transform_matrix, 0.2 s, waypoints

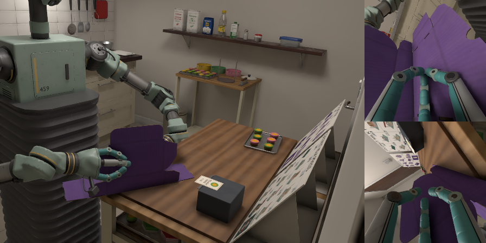R 521 -34 964, 28 93 -25, -86 12 -49, 17, tips 0 -17 147, 14 8 147, -15 7 147. L 449 96 850, -2 -91 -42, -86 23 -46, 4, tips 0 9 146, 9 -5 147, -7 -7 146. Base. Camera 1167 -611 1454, -56 74 -37, 78 63 8
right matrix: 0.423 -0.863 0.277 0.521 -0.356 0.124 0.926 -0.034 -0.833 -0.490 -0.255 0.964; gripper: 0.017; thumb: 0.000 -0.017 0.147; index: 0.014 0.008 0.147; middle: -0.015 0.007 0.147
left matrix: -0.515 -0.857 -0.022 0.449 -0.352 0.234 -0.906 0.096 0.782 -0.459 -0.422 0.850; gripper: 0.004; thumb: 0.000 0.009 0.146; index: 0.009 -0.005 0.147; middle: -0.007 -0.007 0.146
base: 0.000 0.000 0.000

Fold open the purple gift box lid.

right matrix: 0.452 -0.880 0.145 0.473 -0.381 -0.044 0.924 -0.008 -0.807 -0.472 -0.355 0.961; gripper: 0.018; index: 0.015 0.009 0.147; middle: -0.016 0.008 0.147
left matrix: -0.509 -0.860 -0.025 0.448 -0.356 0.236 -0.904 0.096 0.784 -0.451 -0.426 0.843; gripper: 0.014; thumb: 0.000 0.017 0.148; index: 0.009 -0.006 0.147; middle: -0.017 0.000 0.147
